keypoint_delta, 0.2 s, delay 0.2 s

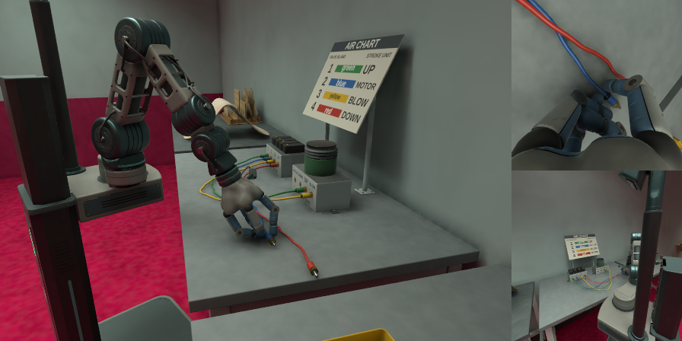R 9 414 755, 44 89 -7, 27 -20 -94, 0, tips 0 21 128, 30 0 158, 0 -19 96, 3 0 147. Base. Camera 420, 0 31 95, 100 1 0

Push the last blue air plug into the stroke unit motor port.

R500501500500501500500501500t500507493i477500489m500496501r502500498 B500500500
